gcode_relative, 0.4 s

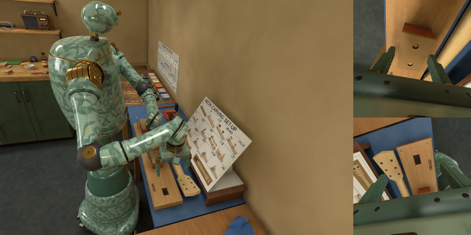R 378 -425 1059, 0 0 -100, -98 -18 0, 110. L 317 -201 944, 4 -20 -98, 98 21 0, 68. Base. Camera 285 -990 1656, 13 85 -51, 99 -11 8

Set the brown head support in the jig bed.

T2 G91 G1 X-0.2 Y13.4 Z44.5 A0.4 B0.1 C1.5 S68.0
